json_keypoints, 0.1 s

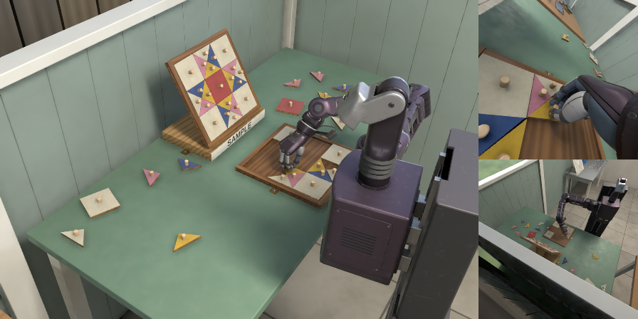R 326 -369 33, 0 0 -100, 60 80 0, 5, tips 12 30 105, 20 46 105, 5 48 105, -8 35 51, -18 34 46. Base. Camera -9 779 1011, 32 -71 -63, -91 -41 1
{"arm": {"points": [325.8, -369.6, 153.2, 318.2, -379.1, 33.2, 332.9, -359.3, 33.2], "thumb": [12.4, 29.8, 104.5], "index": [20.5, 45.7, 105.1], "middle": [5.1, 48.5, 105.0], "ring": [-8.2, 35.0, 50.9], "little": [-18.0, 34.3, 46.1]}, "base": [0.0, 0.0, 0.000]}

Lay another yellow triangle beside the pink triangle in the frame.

{"arm": {"points": [325.7, -369.7, 151.9, 318.5, -378.4, 31.9, 331.9, -360.3, 31.9], "thumb": [12.4, 30.0, 104.5], "index": [20.3, 45.5, 105.0], "middle": [5.1, 48.4, 104.6], "ring": [-8.3, 35.1, 51.0], "little": [-17.8, 34.3, 46.1]}}
